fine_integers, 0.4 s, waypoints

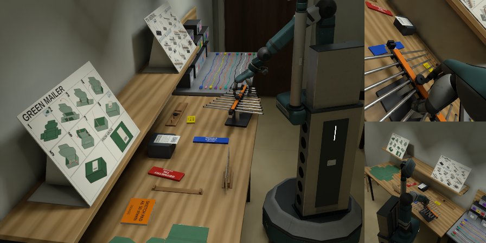R 118 392 163, 0 0 -100, 18 98 0, 33, tips 15 15 125, 14 84 125, 6 44 74. Base. Camera -1791 971 1025, 88 -12 -45, -16 -98 -7
11819,39202,16301,2910,31278,71,3349,1512,1506,12452,1446,8354,12546,581,4356,7387,0,0,0

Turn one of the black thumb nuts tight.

10145,37257,16280,2326,31351,2,2923,1552,1508,12450,1493,7540,12541,579,4357,7399,31,0,0
